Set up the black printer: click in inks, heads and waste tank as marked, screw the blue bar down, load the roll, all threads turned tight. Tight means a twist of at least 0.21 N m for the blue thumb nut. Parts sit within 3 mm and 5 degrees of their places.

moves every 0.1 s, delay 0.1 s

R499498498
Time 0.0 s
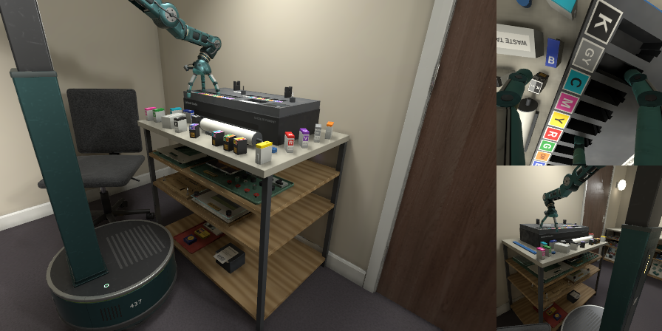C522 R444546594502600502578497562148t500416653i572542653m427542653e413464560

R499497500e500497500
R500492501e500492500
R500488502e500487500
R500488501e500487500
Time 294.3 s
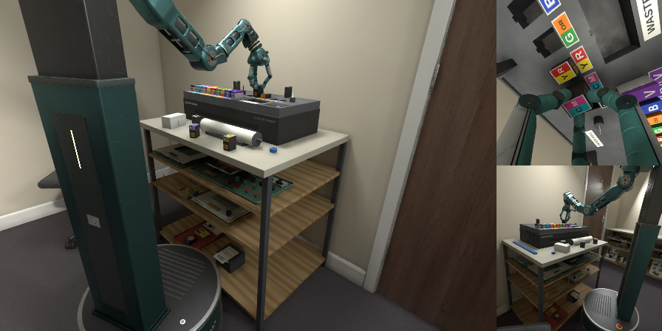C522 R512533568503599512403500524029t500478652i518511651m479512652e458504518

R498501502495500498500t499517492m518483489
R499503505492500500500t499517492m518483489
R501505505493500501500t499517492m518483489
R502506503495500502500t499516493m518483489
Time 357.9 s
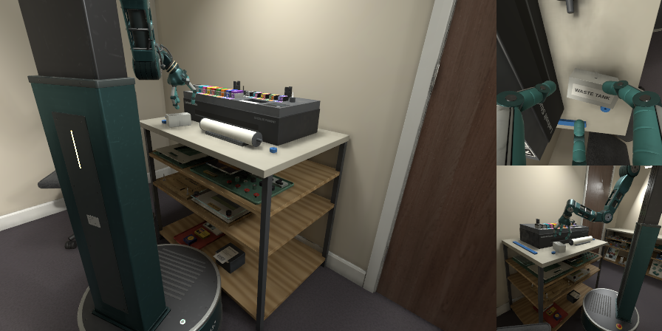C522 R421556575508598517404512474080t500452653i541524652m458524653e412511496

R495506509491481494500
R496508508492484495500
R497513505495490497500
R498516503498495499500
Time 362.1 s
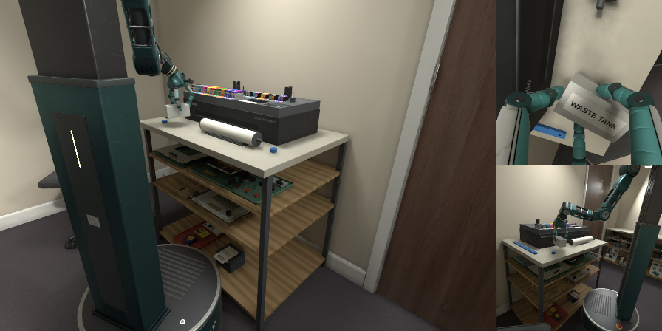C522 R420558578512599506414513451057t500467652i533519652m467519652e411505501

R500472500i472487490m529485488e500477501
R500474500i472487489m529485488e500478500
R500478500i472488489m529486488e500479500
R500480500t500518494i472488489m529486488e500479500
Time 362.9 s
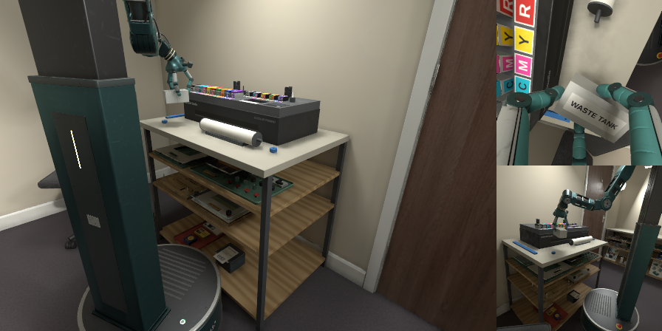C522 R420543578512599506414513451057t500467652i533519652m467519652e411490501

Ri471489489m530486488
Ri471489489m530486488
Ri471489489m530486488
R503499498502505502500i471489489m530486488
R506498495504513505500i471489489m530487488
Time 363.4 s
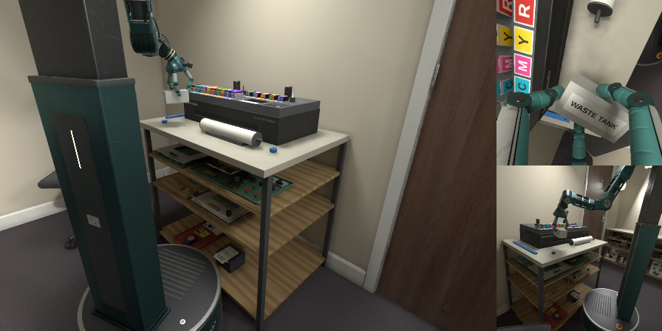C522 R420543578511599506414513451057t500467652i533519652m467519652e411490501

R511498491506520508500i471489489m530487488
R514498490507525509500t500517494i471489489m530487488
R516498489508529510500i471489489m530487488
R516498488509531511500i471490489m531487488
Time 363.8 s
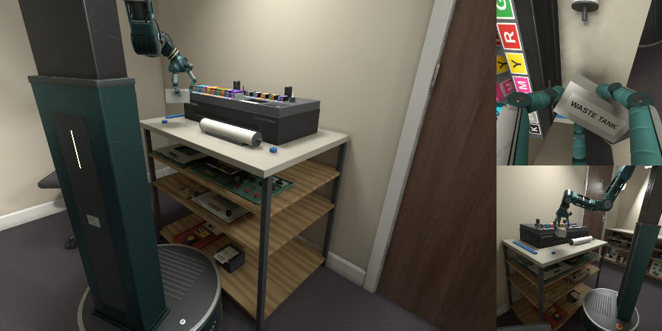C522 R424542574504599514402506481057t500467652i533519652m467519652e414492497

R516497487510532511500i471490488m531487487
R516497487510532511500i470490488m531487487
R516497488510531511500i470490488m531487487
R516498487510531512500i470490489m531487487
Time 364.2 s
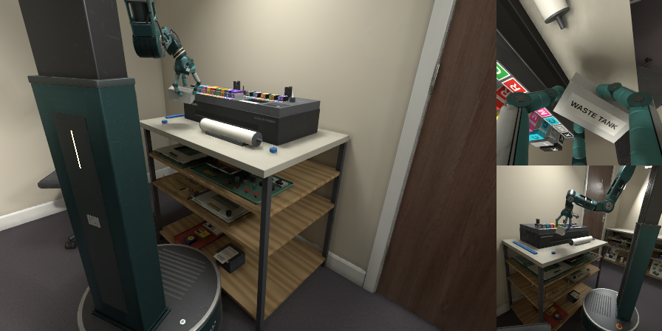C522 R430541569498596529404490526057t500467652i533519652m467519652e417494491

R516497487510531512500i470490488m531487487
R516497488510530513500i470490488m531487487
R515496488511530513500i470490488m531487487
R515496488511530513500t500516494i470490488m531487487
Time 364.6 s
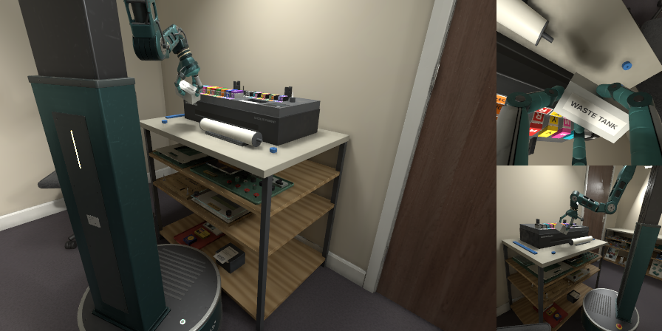C522 R437540565498590544427468560057t500467652i533519652m467519652e420496484

R515495488511530513500i470490489m531487487
R516495489511530513500i470490489m532487487
R516495489511530514500i470490488m532487486
R515494489511530514500i470490488m532487486
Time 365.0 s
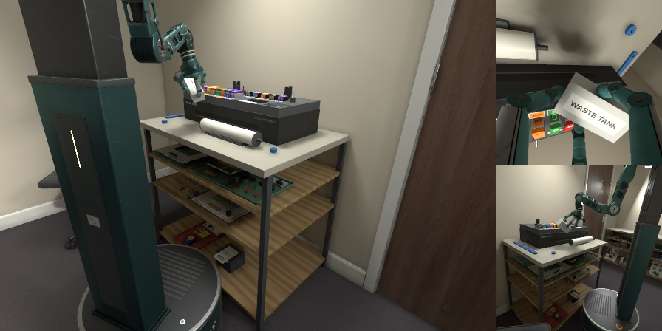C522 R443538560505581558466446577057t500466651i533519652m467519652e421497476

R515493490510530515500i470490488m532487486
R515493491509530515500t500516495i470491488m532487487
R516493491509531515500i470491488m532487487
R517493491508531515500i470491488m532487487
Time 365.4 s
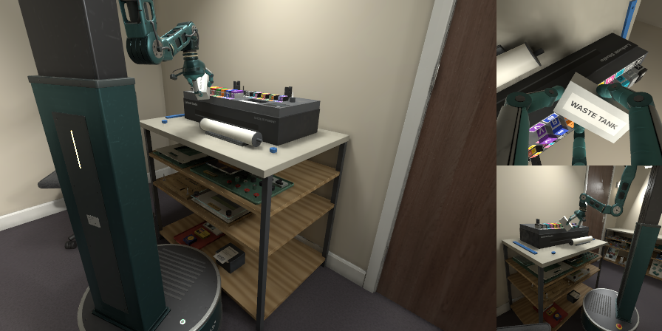C522 R449535556516574565512433573057t500466652i533519652m467519652e421498470

R518492492507530516500i470491488m531487487
R518491493506530517500i470491488m531487487
R519491493506530517500i469491488m531487487
R520491494505530517500t500515495i469491488m531487487
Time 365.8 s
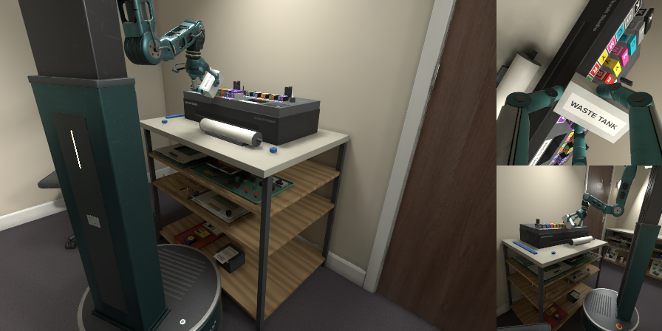C522 R458532552529572563560435547057t500466652i533519652m467519652e421498469

R522491494505530518500i469491488m531487487
R523490495504529518500i469491488m531488487
R525490495504529518500i469491488m531488488
R527489496503529519500t500511496i468491487m531489487
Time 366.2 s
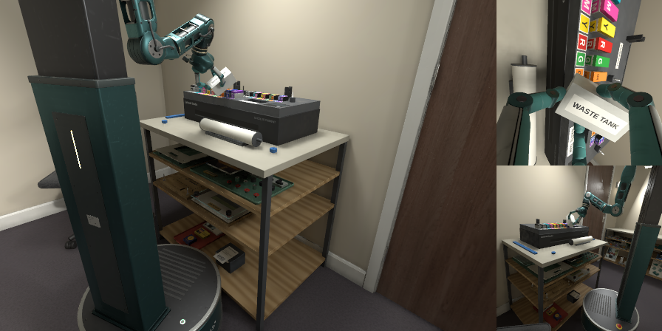C522 R466528549534576555585450516055t500469651i533519652m467519652e424498471

R529490495502529520500i468491487m531489487
R530490495501528520500i468491488m531489488
R533491496499527521500i468492488m530489488
R537492497498527522500i468492488m531489488
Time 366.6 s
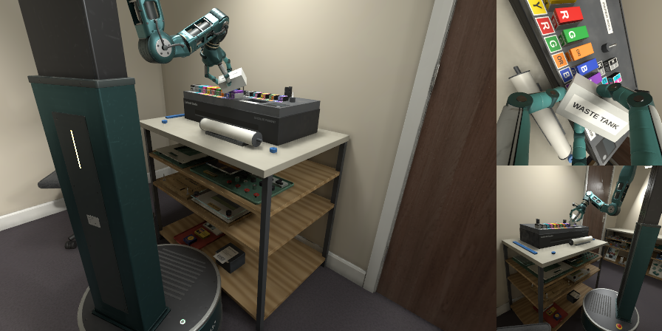C522 R478525547531584544594477476055t500469651i533519652m467519652e433496477

R540495497495525522500t500510497i468492487m531489488
R542498498493523523500i468492487m531489488
R541499499491520522500i468492487m531490488
R538499499491517520500i468493488m531490488
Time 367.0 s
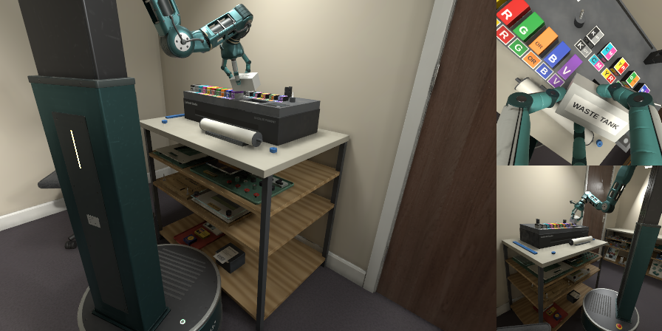C522 R496523545511595527581507442055t500469651i533519652m467519652e451489485

R529504498492512516500i468493488m531490488
R519512497494507511500t500509497i468493488m531490488
R509519498496503505500i468493488m532490487
R503521499498501501500i468493488m532490487
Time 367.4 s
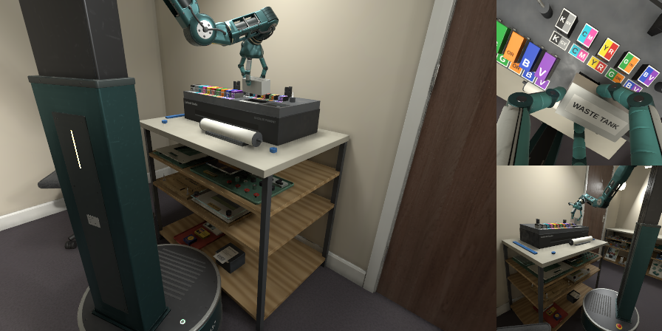C522 R505527543496598519572516432055t500469651i533519652m467519652e462482489

R500515500i468494488m532490487
R499507500i468494488m532490487
Ri468494488m532490488
Rt500508498i468494488m532491488
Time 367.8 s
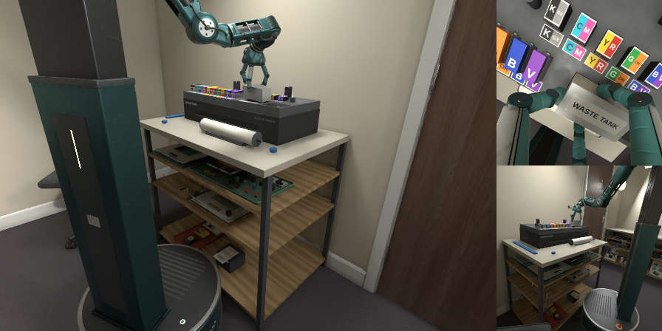C522 R505532543496598518571515432055t500469651i533519652m467519652e462482489

R500499500500500500500i468494488m532491488
R500500501499501500500i468494488m532491488
R499501502499502500500i468494488m532491487
R499503502499502500500i468494488m532491487
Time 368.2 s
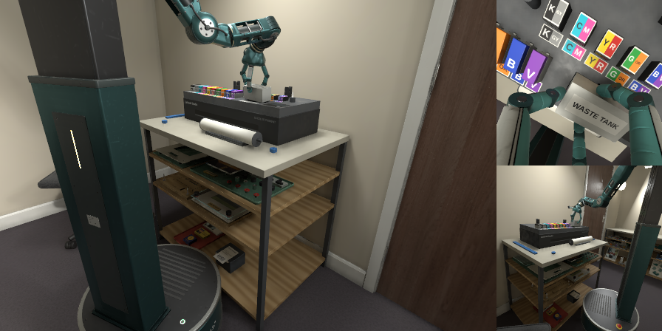C522 R505532544497598517570515430055t500469651i533519652m467519652e462482489

R499503500i468494488m532491487
R500502499i469494488m532492487
R501501498i469494488m532492487
R500501498499500499500i469494488m532492487
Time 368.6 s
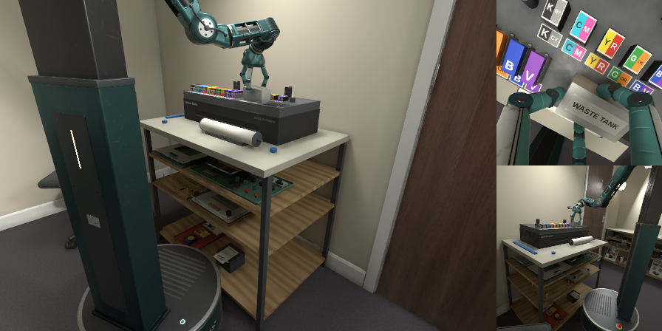C522 R505534544497598517570514430055t500469651i533519652m467519652e462482489

R499500498i468493488m532492487
R499502500497500500500i469494488m532492487
R500503502494500501500i469494488m533492487
R501504503494501502500i469493488m533492487
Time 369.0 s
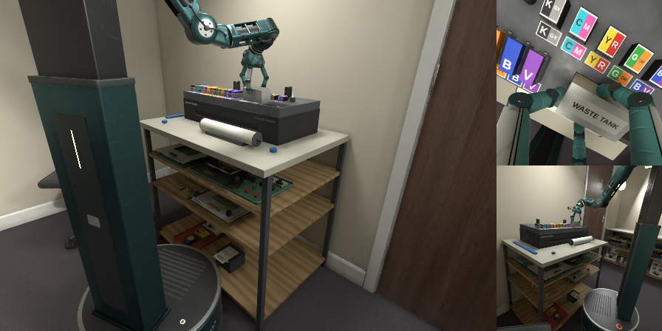C522 R505535544496599511570511430055t500469651i533519651m467519652e462481490

R502505502495501503500i469493488m533492487
R502505501i469493488m533493487
R501505500498500501500i469493488m533493487
R501505500t500507497i469493488m533493487
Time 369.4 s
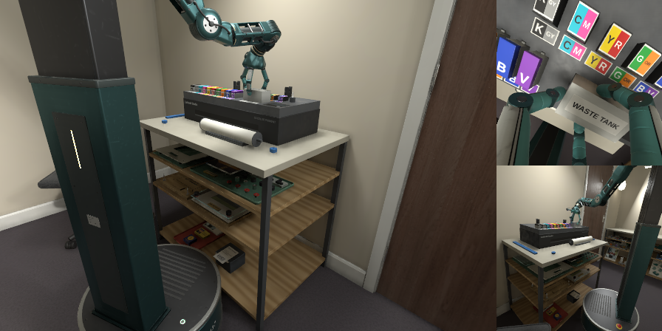C522 R505537544493599508570510429055t500469651i533519651m467519652e465479493

R501506500i469493488m533493487
R501506500i469493489m533493488
R501506500t499507498i469493488m533493487
R501506500i469493488m533493487
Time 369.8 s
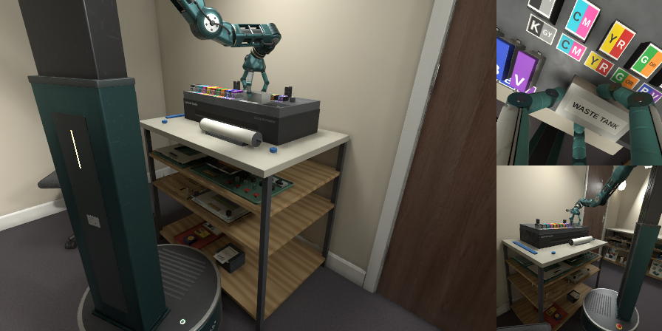C522 R505539544493599508570510429055t500469651i533519651m467519652e465478493

R501506500i469493488m533493487
R501505500i469493488m533493487
Ri469493488m533493487
Ri469493488m533493487
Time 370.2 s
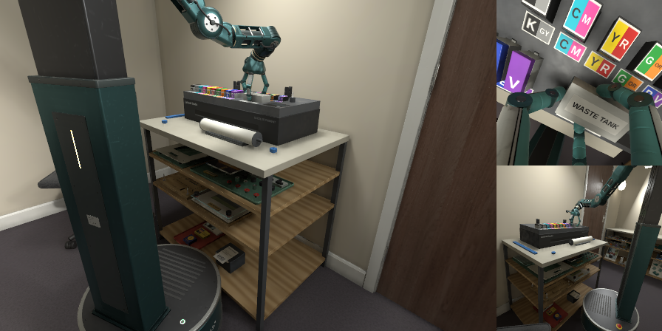C522 R505541544493599507570510429055t500468651i533519651m467519652e466478493

Ri469493488m533493487
Ri469493488m533493487
R501500499t500505499i478494493m524493492
Rt500501500i493499499m507499499
Rt500499500i501500500m499500500
Rt500499500
Rt500498500i501501500m499500500
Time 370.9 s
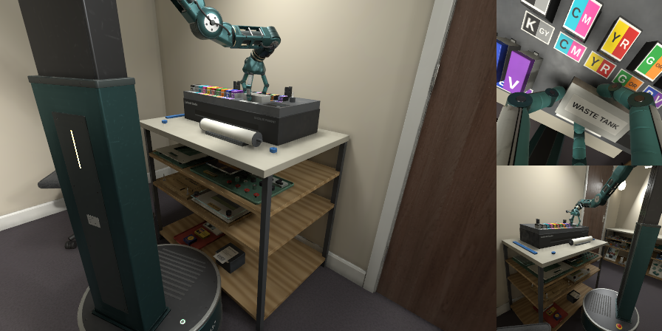C522 R505541544493599508570510429059t500467651i534520652m465520652e465478493

Rt500498500i502501500m499501500
Rt500492500i504502500m496502500
Rt500491500i505503500m496502500
Ri503502500
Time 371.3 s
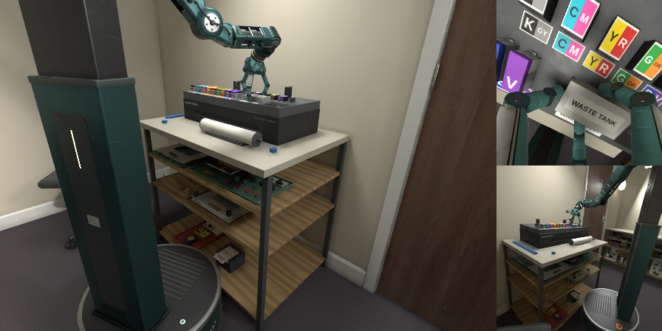C522 R506541544494600508569510429066t500461652i537521652m462522652e466478493

Rt500497501i500500501m500500501
R499497501m501499500
R500485500
R500476500t500503500i498499500m503498500
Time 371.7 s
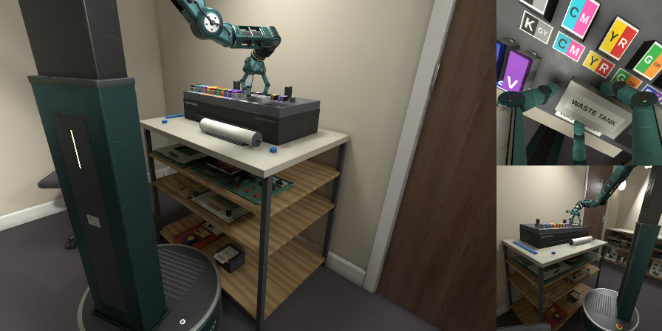C522 R505540544493599508569510429072t500457652i538522653m461522652e465478493

R502482498t500508500i493496500m507496500
R503494496498500499500t500512500i489494500m510494500
R505500495498500498500t500512500i489494500m510494500
R505501496498500498500t500512500i489494500m510494500
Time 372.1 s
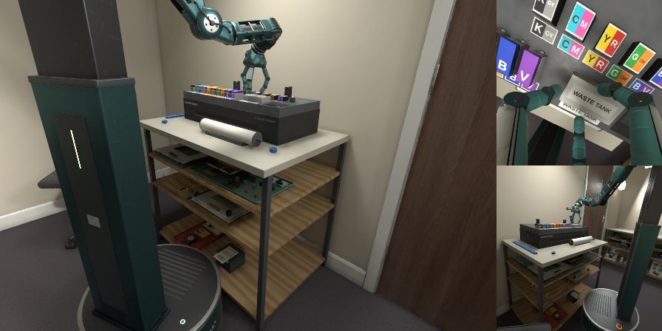C522 R506534543494600506570508429053t500466653i531518653m469518652e465478493

R505501496498500498500t500503499i496498499m504498499
R504501496497500498500t500510496i487493495m513493495
R504500496498500498500t500502500i497498500m503498500
R504500496498500498500t500505499i494497498m505497498
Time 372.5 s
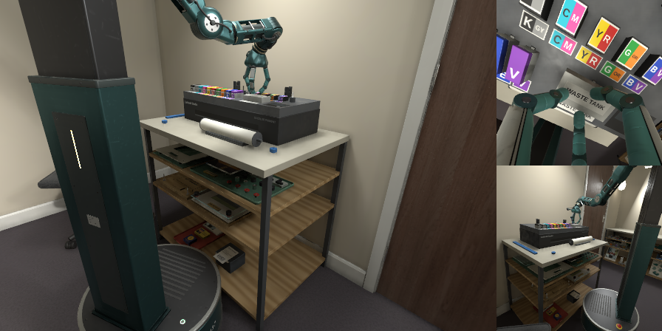C522 R508535541497600503570504428027t500478650i519511650m481511650e466478493

R505501496498500498500t500510496i487493494m512493494
R504502496498500498500t500501500i499499500m501499500
R503504498t500505499i493496498m507496498
R501507499t500492504i509505505m492505505
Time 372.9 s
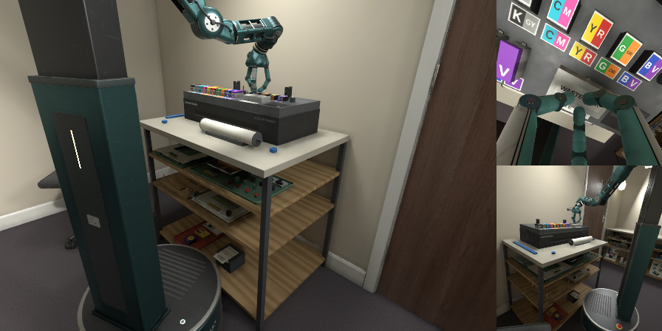C522 R510535540500600500570501428016t500482649i513508649m486508648e466478493

R500508500
R499508500
R500508500
R500511500i504503501m496502501
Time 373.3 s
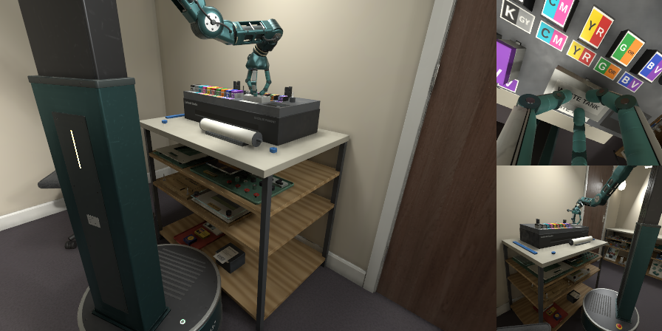C522 R510537539500600501570501428025t500479651i518510651m482511651e466478493

R500514500t500496502i505503502m496502502
R500516500t500495502i506503502m495503502
R500516500m495503503
Rt500494503i507504503
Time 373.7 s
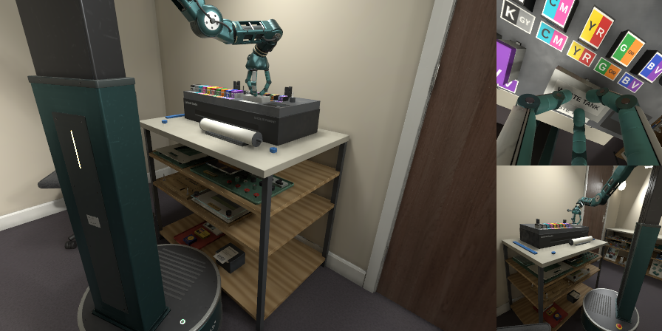C522 R510538539500600502570501428026t500479651i518510651m482511650e467477493

R500515500t500493503i508504503m494504504
Ri508505503m493504504
R500513500t500492504i509505504
R500505500i510506504m492505505
R500496500t500491504m491505505
R500487500i509505503
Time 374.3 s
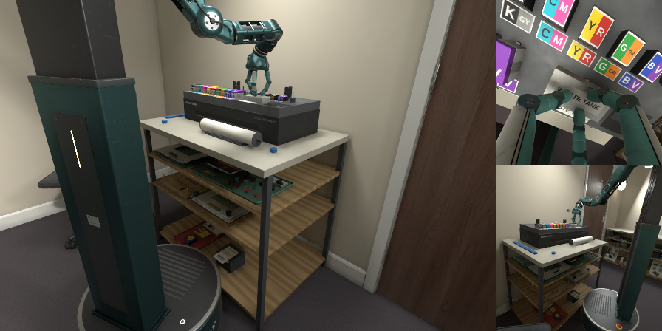C522 R510537539500600501570501428033t500475653i522513653m480512653e466478493

R500479500t500498500i503501501
R499475499t500504499i496498499m502499499
R498477499t500505498i494496498m505497497
R499486500
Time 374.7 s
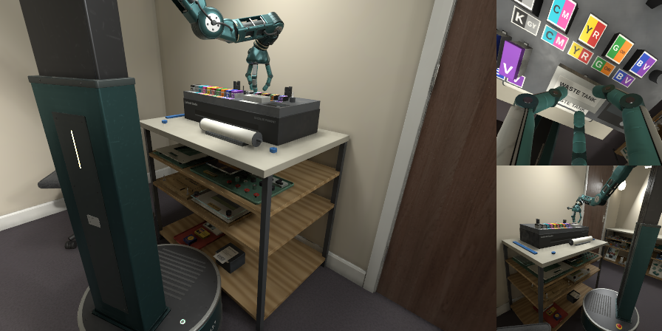C522 R510528539500600500570500428039t500473654i524514654m476514654e466478493

Rt500502499i497498499
hold
hold
hold
